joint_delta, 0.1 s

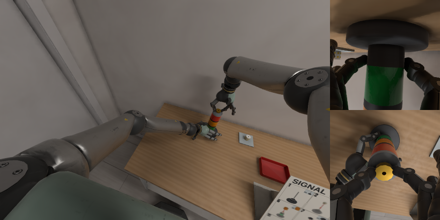R joints 102 -1 -139 45 -59 41 -141, 708 -125 234, 1 -1 -100, 25 -97 1, 23, tips 0 -23 145, 23 79 144, 0 18 146, -23 77 145. L joints 60 5 -111 52 4 -10 -6, 701 -120 42, 60 -58 -55, 69 72 0, 51, tips 0 36 145, 23 -78 145, 0 -33 147, -23 -78 145. Torso joints 911. Base. Camera 134 25 777, 64 21 -74, 31 -95 0

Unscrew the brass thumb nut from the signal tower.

R518496456530558527282487t500502499i500500500m500496499r500500500 L499499499498502500499485t500478494i500500500m500532489r500500500 T501 B500500500
